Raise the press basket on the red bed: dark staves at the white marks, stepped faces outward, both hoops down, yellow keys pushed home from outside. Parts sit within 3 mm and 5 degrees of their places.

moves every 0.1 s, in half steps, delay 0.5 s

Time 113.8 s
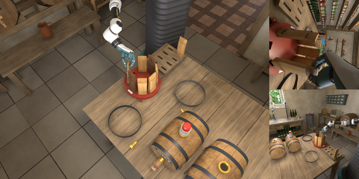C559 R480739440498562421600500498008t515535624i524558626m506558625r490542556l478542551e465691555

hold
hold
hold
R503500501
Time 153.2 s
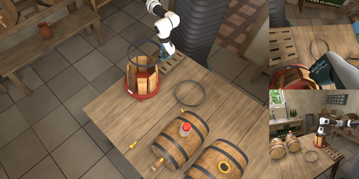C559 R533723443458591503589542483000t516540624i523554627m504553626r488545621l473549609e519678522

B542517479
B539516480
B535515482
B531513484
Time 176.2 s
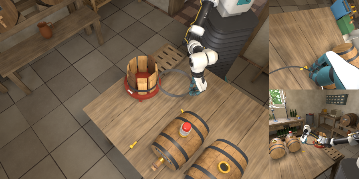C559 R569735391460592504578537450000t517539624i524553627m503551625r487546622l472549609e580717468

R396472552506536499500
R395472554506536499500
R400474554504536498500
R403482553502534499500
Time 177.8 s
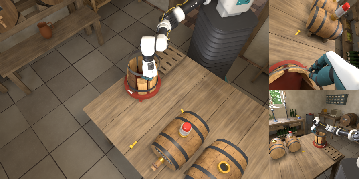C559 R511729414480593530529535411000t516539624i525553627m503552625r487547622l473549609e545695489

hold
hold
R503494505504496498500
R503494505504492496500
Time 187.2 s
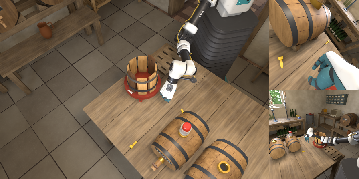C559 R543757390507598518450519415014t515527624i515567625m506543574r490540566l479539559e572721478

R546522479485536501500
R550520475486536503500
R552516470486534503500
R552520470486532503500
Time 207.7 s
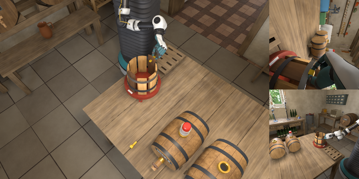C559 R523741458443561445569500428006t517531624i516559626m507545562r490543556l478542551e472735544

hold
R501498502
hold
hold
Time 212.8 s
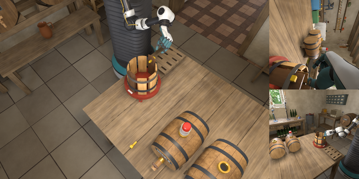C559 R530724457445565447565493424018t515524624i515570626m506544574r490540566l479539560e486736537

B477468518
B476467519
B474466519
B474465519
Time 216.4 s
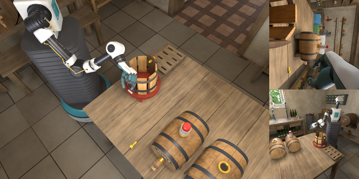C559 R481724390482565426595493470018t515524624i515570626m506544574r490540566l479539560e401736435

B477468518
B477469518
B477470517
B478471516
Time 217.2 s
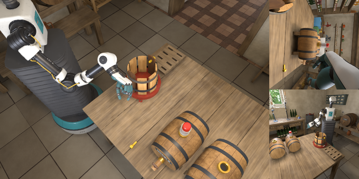C559 R476725375490565425598493480018t515524624i515570626m506544574r490540566l479539560e392736409

B484478512
B485480511
B486482510
B488484509
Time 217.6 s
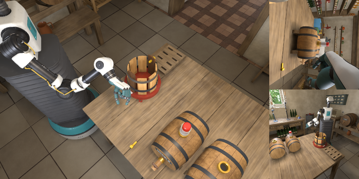C559 R474724368493565424599493485018t515524624i515570626m506544574r490540566l479539560e389736399

B489485508
B490486508
B491488507
B492490506
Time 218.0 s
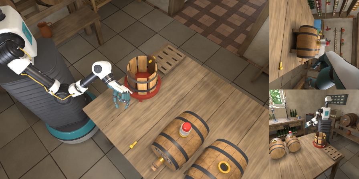C559 R473724362496565424599493489018t515524624i515570626m506544574r490540566l479539560e387736390

B493492504
B495494503
B497496503
B498497502
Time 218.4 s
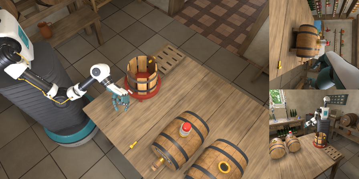C559 R473724358498565424599493491018t515524624i515570626m506544574r490540566l479539560e385736384

hold
hold
hold
hold
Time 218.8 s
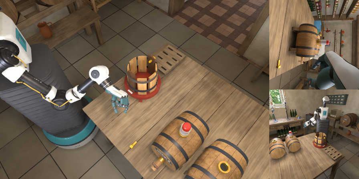C559 R472724356499565424599493493018t515524624i515570626m506544574r490540566l479539560e385736381

R500504496506502495500
R505514488513504491500
R510526479521506488500
R512536474525508483500
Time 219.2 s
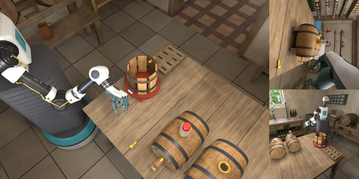C559 R472724356499565424599493493018t515524624i515570626m506544574r490540566l479539560e385736380

R514540471530510480500
R513542469532510479500
R513540469534510479500
R512540470534510479500
R512538470534510479500
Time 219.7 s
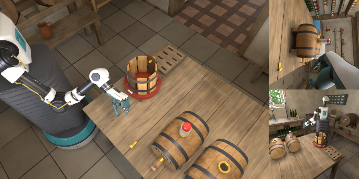C559 R474728354501571429599489490018t515524624i515570626m506544574r490540566l479539560e383735376

R512538470533510481500
R512540470534510483500
R511538472536510482500
R508536471536510482500
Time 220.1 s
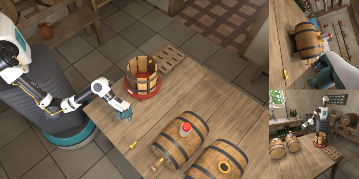C559 R477737348507584446596479480018t515524624i515570626m506544574r490540566l479539560e379733365

R508536471537510484500
R507536470536510487500
R506536472536510487500
R504536471537510488500
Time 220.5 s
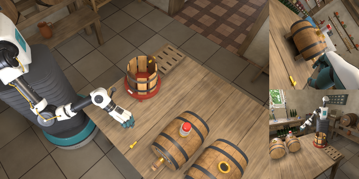C559 R480746343515593465591473468018t515524624i515570626m506544574r490540566l479539560e375730354

R500536473538510490500
R497534472538510490500
R495534476536510491500
R492532475537512493500
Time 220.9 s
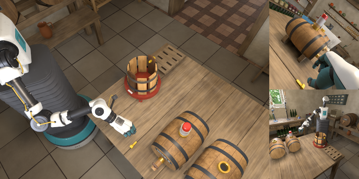C559 R483753338523596485586473456018t515524624i515570626m506544574r490540566l479539560e371726346

R490532476539512494500
R489534474537512493500
R488540472534512492500
R489546479526510494500
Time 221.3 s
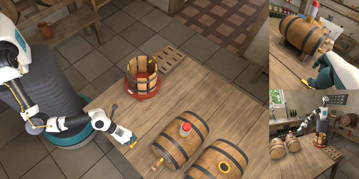C559 R484762333530595510580481443018t515524624i515570626m506544574r490540566l479539560e368722341

R492550488516506496500
R496546497
R498536501
R499520503
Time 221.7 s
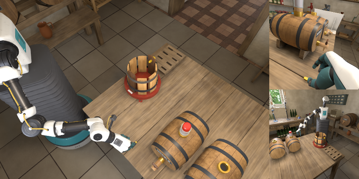C559 R483768329535589529575492435018t515524624i515570626m506544574r490540566l479539560e366719338

hold
R496498502
R496496502
hold
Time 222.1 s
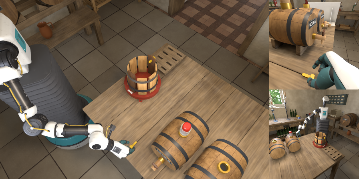C559 R482778325540582541571500430018t515524624i515570626m506544574r490540566l479539560e367722341

hold
R498508501500502500500t500505500i500493500
R498520501
R496524502t500505500i500492499
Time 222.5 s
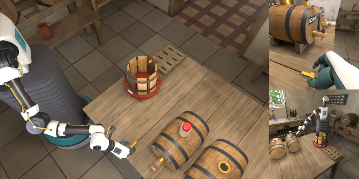C559 R482782325540582541571500430018t515524624i515570626m506544574r490540566l479539560e368724343

R497516504t500504500i501492499
R497508504t500504500i501494500
Rt500500499i500499500
Rt500505498i500496498m500500499r500500499l500500499
Rt501509497i501492496m500500497r500500497l500500497
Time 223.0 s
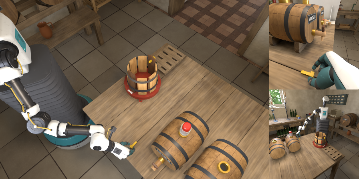C559 R482784325540582540571500429012t515528624i515565626m506544574r490540566l479539560e368725344

R498496501t501512497i502490496
R498492501m500500497r500500497l501500497
R498478501m500500497r500500497
R497460504m500500497l501501498
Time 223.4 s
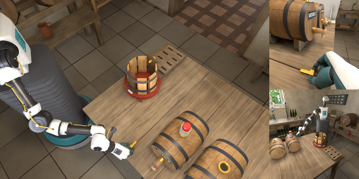C559 R482787325541582540571500429007t515530625i516560626m506544574r490540566l479539560e369726346

R497444513500500500500t501510497m500500497r500500497l500501498
R498440528
R502442557501498502500m500500497r500501497l500500498
R503448586500498504500
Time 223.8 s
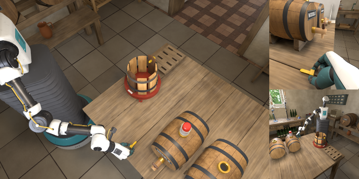C559 R482787325540582540571500429006t515531624i516559625m506544571r490540563l479539556e369726346

R501452605m500500497r500501498l500501498
R497452611
R494454608500500500500m500501498r500501499
R489452608499500498500
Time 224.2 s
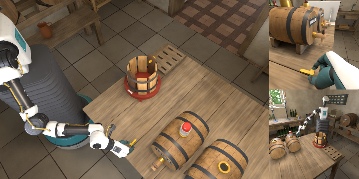C559 R482778327541582540570500429006t515531624i516559625m507544568r490540560l479540554e366723341

R486450606
R480448604499502498500m500500499r499501499l500501499
R477446603
R475448602
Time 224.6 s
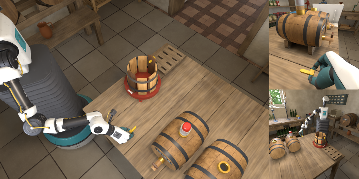C559 R482769345539583540571501429006t515531624i516559625m507544564r490541557l478541552e364725342

R473446603500500500500
R469446600501502497500
R469442598
R469444596
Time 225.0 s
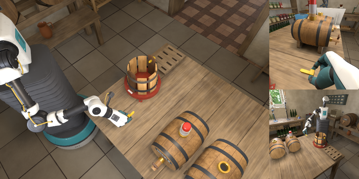C559 R479760366540583539570500429006t515531624i516559625m507545563r490542557l478542551e363732349

R476448595
R485458590503502501500
R503476572
R519496551
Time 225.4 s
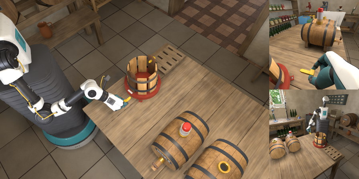C559 R474750385541582539569499428006t515531624i516559625m507545563r490543556l478542551e364741365

R526506534
R524504526
R515498517
hold
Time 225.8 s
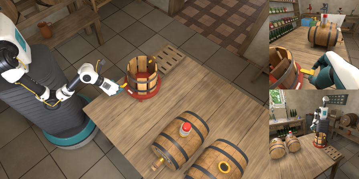C559 R469740403542582539568500427006t515531624i516559625m507545563r490543556l478542551e367747391

hold
hold
hold
hold
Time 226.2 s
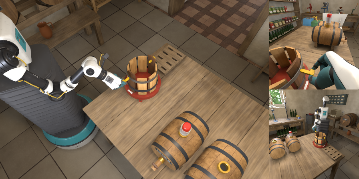C559 R474740412542582539568500427006t515531624i516559625m507545563r490543556l478542551e370746402

hold
R496498500
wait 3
R500498504501504502500
R503498505501506502500t502510497
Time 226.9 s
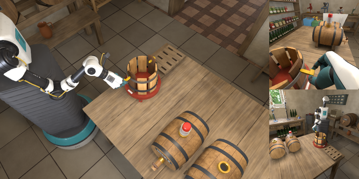C559 R475740412542582539568500427006t515531624i516559625m507545563r490543556l478542551e370745403

R504498509
R506498508
R508498512
R512496514
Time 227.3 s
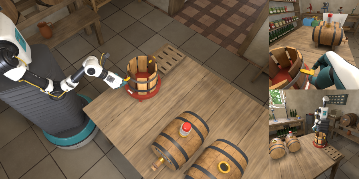C559 R474740412542582539568500427006t515531624i516559625m507545563r490543556l478542551e370746403

R515496517
R516496519
R516496519
R516496519
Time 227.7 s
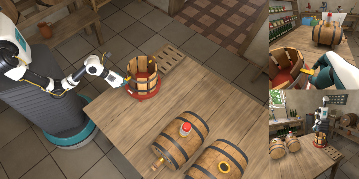C559 R476741414542582539566501425006t516531624i516559625m507545563r490543556l478542551e371745405

R514496515
R511496513
hold
R500496504
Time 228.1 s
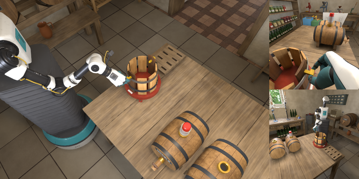C559 R479741417542582539566501425006t516531624i516559625m507545563r490543556l478542551e373744408

hold
hold
Rt500505499i500495499
Rt500499500i500499500
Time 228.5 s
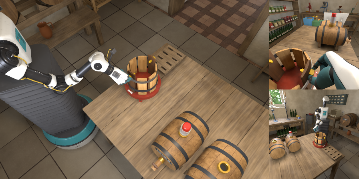C559 R482741419542582539566501425006t516531624i516559625m507545563r490543556l478542551e376742411

Rt500498500i500502500
Rt500496500i500504500
Rt500495500i500507500m500500502r500499502l500499501
Ri500507500m500497504r501497503l501497503
Rm500500506r500498506l501498506
